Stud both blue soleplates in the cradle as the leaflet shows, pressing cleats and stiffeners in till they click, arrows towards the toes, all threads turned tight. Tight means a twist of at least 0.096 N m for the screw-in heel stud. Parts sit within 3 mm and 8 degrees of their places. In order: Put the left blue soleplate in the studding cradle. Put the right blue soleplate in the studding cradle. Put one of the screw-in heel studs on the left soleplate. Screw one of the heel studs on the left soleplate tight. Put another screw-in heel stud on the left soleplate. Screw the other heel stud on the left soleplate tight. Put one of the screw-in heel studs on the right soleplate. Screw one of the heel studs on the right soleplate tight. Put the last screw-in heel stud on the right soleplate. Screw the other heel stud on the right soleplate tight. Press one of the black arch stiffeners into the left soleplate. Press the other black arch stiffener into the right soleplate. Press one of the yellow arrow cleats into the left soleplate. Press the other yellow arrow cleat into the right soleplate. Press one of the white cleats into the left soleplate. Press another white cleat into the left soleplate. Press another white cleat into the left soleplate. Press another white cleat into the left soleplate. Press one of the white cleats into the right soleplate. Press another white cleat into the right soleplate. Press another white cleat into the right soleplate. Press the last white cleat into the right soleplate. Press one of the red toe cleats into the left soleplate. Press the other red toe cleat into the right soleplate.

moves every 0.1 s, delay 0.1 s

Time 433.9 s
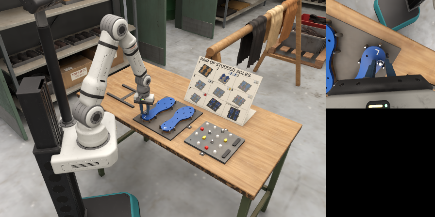C536 R474749577500600500400500499026e447606547

R500500500500440500500
R500500500500439500500
R500500500500439499500
R500500500500440499500
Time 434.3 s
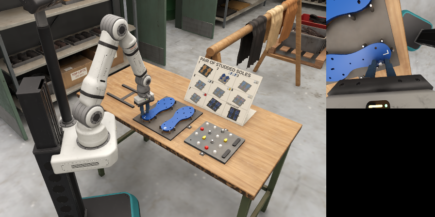C536 R474749577500600500434500425026e447606546

R500500500499440500500
R500499500499440500500
R500500500500439500500
R500500500500439500500
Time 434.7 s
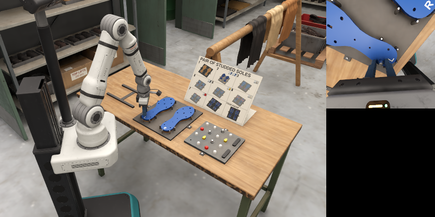C536 R474749577500600500501500400026e447606547

R500500500500440499500
R500500500500440499500
R500500500500440500500
R500499500499440500500
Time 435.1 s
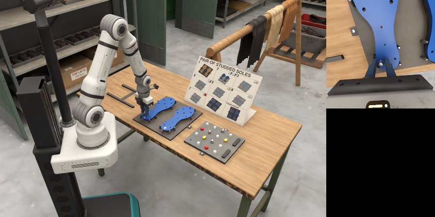C536 R474749577500600500581500442026e447606547

R500500500499439499500
R500500500500439499500
R500500500500440500500
R500499500500444500475
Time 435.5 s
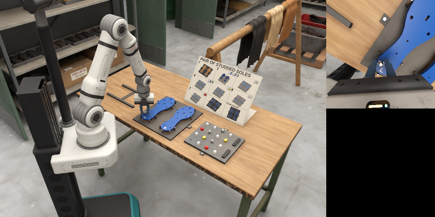C536 R474749577500600500598500522026e447606547

R500500500500463500500
R500500500500484499500
hold
hold
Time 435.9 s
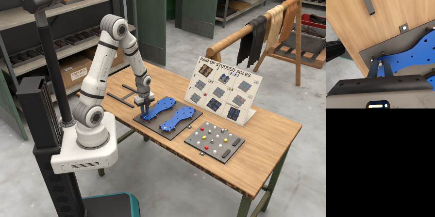C536 R474749577500600500585500553016e447606547

hold
R500500500500504500500
R500500500500525500500
R500500500500547500500
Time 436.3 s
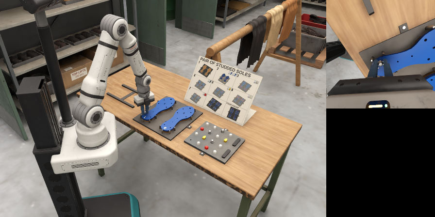C536 R474749577500600500591500542016e447606547

R500500500500561500500
R500500499500563501500
R500500499501564501500
R500500500501564500500
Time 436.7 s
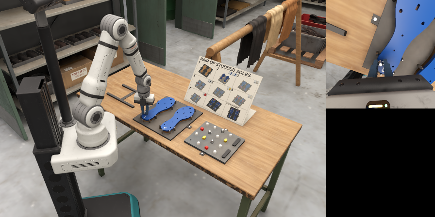C536 R474749577500600500595500469016e447606547

R499500500500564500500
R499500500500563501500
R500500500501563501500
R500500500501564501500
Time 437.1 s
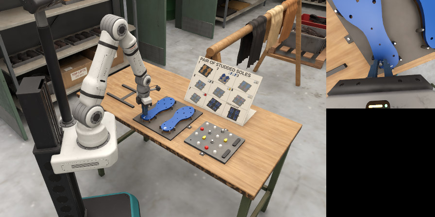C536 R474749577500600500526500404016e447606547

R500500500501564500500
R500500500501564500500
R500500500501563500500
R500500500501562501500
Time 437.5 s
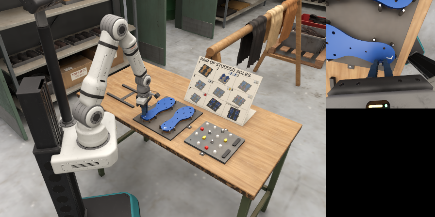C536 R474749577500600500442500418016e447606547

R500500501501556500500
R500500501501547500500
R500500501501537500500
R500500500501529500500
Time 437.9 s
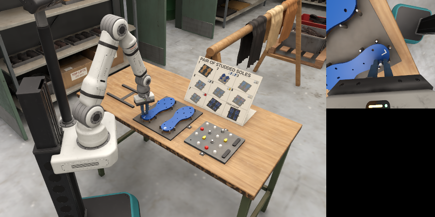C536 R474749577500600500404500472016e447606547

R500500500500521500500
R501500500500515500500
R501500500500509500500
hold
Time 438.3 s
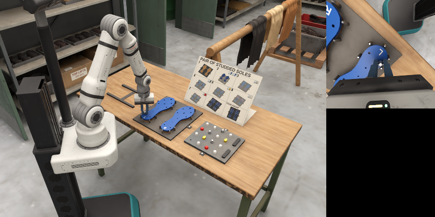C536 R474749577500600500400500494016e447606547

hold
R500500501500500500510
hold
hold
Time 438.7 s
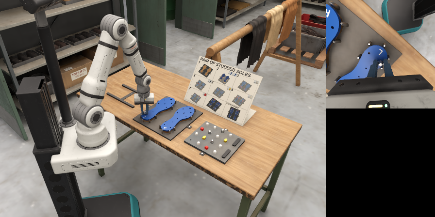C536 R474749577500600500400500495026e447606547

hold
R500498499
R501492499
R503484499500499500503
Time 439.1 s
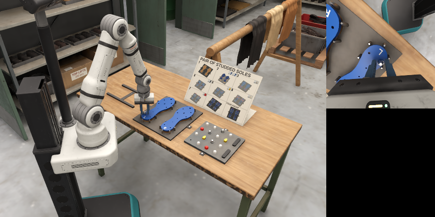C536 R474749577500600500400500495026e447606547

R511477496500491500500
R521475491500480500500
R538482484500469500500
R551492479500462499500
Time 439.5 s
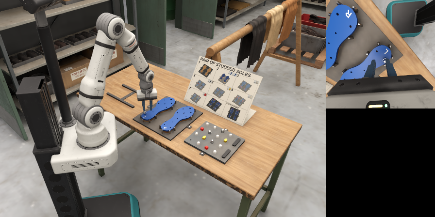C536 R482739574500600500404500471029e446602538

R559500476499458499500
R560501476499457499500
R560502475499457500500
R561502475500457500500
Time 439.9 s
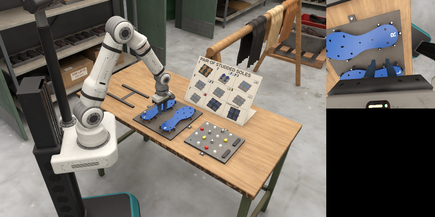C536 R502739565500600500430500428029e454604535

R561502476500457499500
R561502476499457499500
R560502476499457499500
R561502475499457499500
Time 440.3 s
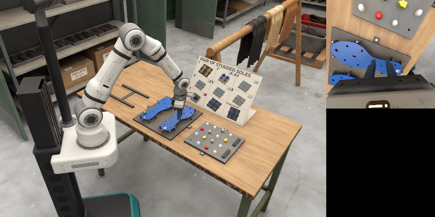C536 R529740554499600500490500400029e471613530

R561502475500457499500
R560502476500457499500
R555503478499458499500
R548504481499459499500
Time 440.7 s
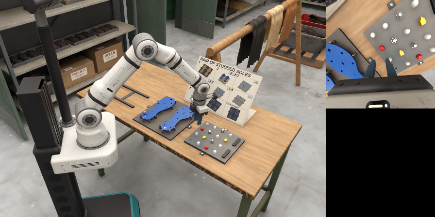C536 R550741545499600501541501409029e481620527

R536509485500466499500
R525513490500476499500
R513513494500487499500
R505509499
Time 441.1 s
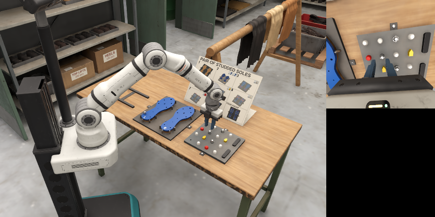C536 R564745539499600500576501435029e491630524

R501504500
hold
hold
hold
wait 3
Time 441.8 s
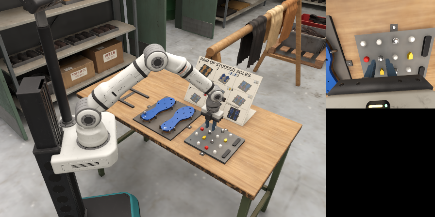C536 R564747539500600500576500435029e492631524

R500506500
R499512500
R499516500
R500515500
R500511500
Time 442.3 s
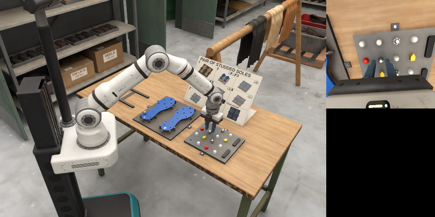C536 R564751539500600500576500435029e494633524

R500507500
R500504500
hold
hold
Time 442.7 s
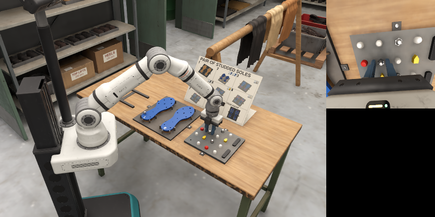C536 R564754539500600500576500435029e494635524

R500499499500500500472
hold
hold
hold
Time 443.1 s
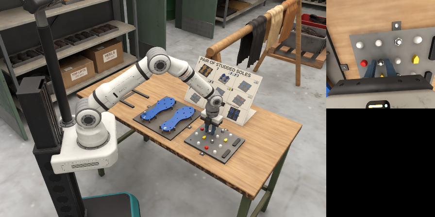C536 R564754539500600500576500435019e494635524

hold
hold
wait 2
R500495500
R499490500500498500500
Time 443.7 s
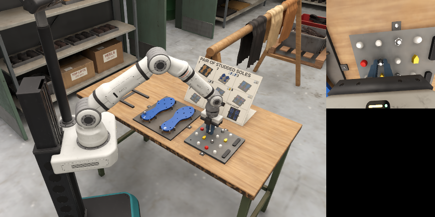C536 R564754539500600500576500435016e494635524

R499481501500489500500
R496475501499477500500
R488468505499464500500
R475467509499455500500
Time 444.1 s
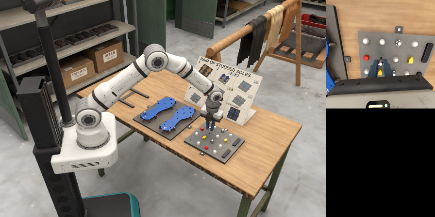C536 R563744539500600500591500459016e490629524

R458475515500451500500
R446486519500451500500
R440495522500451501500
R439497523499451501500
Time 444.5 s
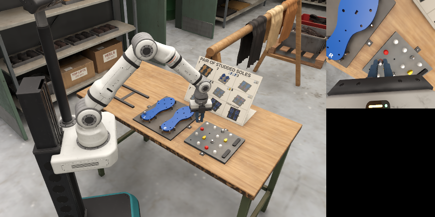C536 R546737546501600500598499517016e480619526

R438498522500450500500
R438498522500450500500
R438498522500450500500
R439498523500451501500
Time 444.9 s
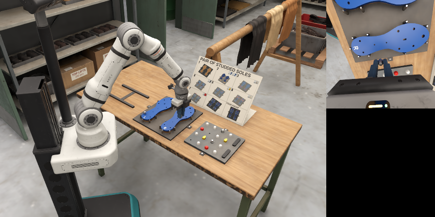C536 R519736556501600500558500582016e462607530

R439498522500451501500
R439498522500451501500
R444498520500450500500
R450499519500452500500
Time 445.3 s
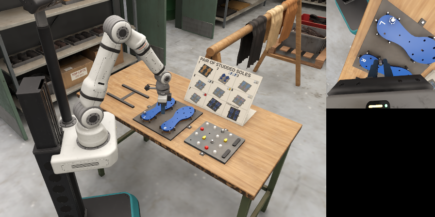C536 R495736565501600500493500600016e449602533

R461502515500461501500
R471506511500472501500
R484508506500485501500
R492507503
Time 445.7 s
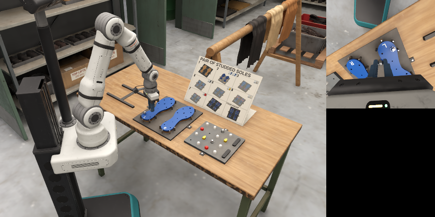C536 R483737570500600500453500588016e445600535

R498504501
hold
hold
hold
hold
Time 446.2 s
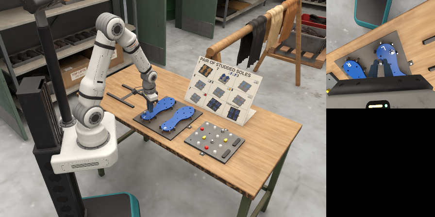C536 R482738570500600500452500588016e445601536

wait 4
R500506500
R499512500
R499516500
R499516500
R499513500
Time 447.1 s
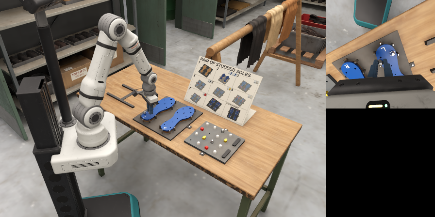C536 R482742570500600500452500588016e447603539

R499511500
R500508500
R500507500500504499500
R500504500501525500500
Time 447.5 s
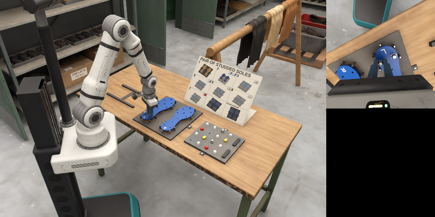C536 R482747570500600500452500588016e451605542

R500502500501548500500
R499501500501562500500
R499501501500565500500
R499501501501565501500
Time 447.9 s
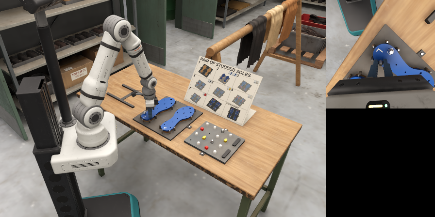C536 R482748570500600500515500599016e451605542

R500501501501565501500
R500501501501565501500
R500501501501565500500
R500501501501565500500
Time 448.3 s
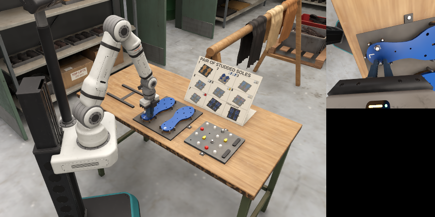C536 R482748570500600500586500550016e451605542

R500501501501565500500
R500501501501566501500
R500502501501565501500
R500502501501565500500
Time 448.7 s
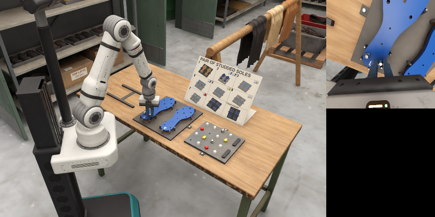C536 R482748570500600500593500464016e451606542

R501502501501565500500
R501502501501566500500
R501502501501566500500
R501502501501565500500
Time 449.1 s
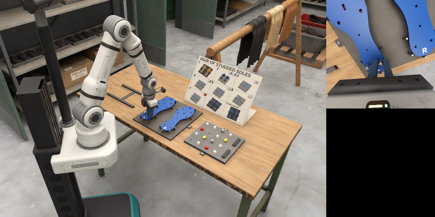C536 R482748570500600499530499404016e451606542

R501502501501565500500
R501502500501565500500
R501502500501565500500
R501502500501565500500
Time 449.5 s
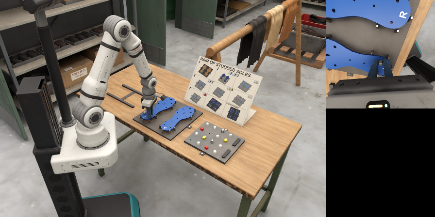C536 R482748570500600499454499411016e451606543

R500502500501565500500
R500502500501565500500
R500502500501566500500
R500502500500566500500
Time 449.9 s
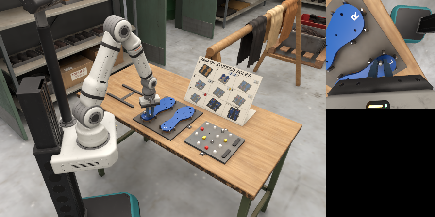C536 R482748570500600500400500491016e451606542

R500502500500561500500
R500502500500540500500
R500502500501517500500
hold
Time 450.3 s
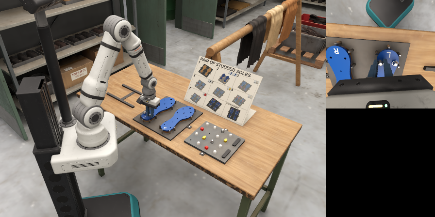C536 R482748570500600500418500557016e451606542

R500502500500501500500
hold
hold
hold
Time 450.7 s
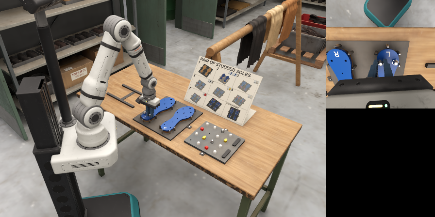C536 R482748570500600500418500558016e451606542

R500500500
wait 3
R500500500500500500510
hold
hold
